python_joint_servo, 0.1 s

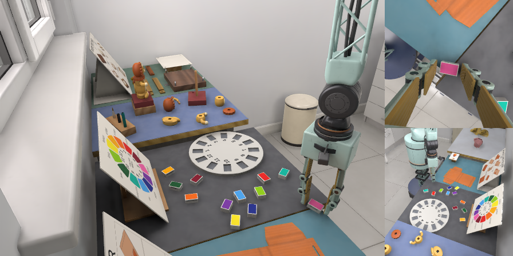R joints 50 41 141 0 -2 -81, 343 -373 33, 0 0 -100, 52 -86 0, 55. Torso joints 158. Base. Camera 854 113 664, -24 -83 -50, -95 30 -6
arm.servo_j([0.873, 0.716, 2.462, -0.005, -0.034, -1.410])
arm.gripper.move(0.055)
torso.move(0.158)
base.move(0.000, 0.000, 0.000)

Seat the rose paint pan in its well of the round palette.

arm.gripper.move(0.031)
